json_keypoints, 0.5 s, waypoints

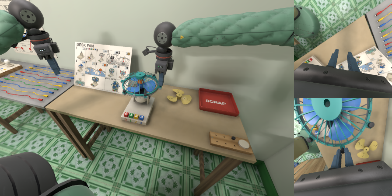R 627 149 186, 1 0 -100, 100 9 1, 12. L 459 604 246, 0 0 -100, 65 76 0, 28. Camera 138 37 508, 71 27 -65, 36 -93 0
{"right": {"points": [626.4, 149.2, 305.6, 611.4, 147.3, 185.5, 642.8, 150.2, 185.7]}, "left": {"points": [458.8, 604.1, 366.4, 474.7, 622.1, 246.4, 443.3, 585.3, 246.5]}}

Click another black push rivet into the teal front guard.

{"right": {"points": [626.2, 149.2, 297.4, 616.8, 148.0, 177.3, 637.0, 149.8, 177.4]}, "left": {"points": [458.4, 604.0, 366.6, 474.5, 622.0, 246.5, 443.1, 585.2, 246.6]}}
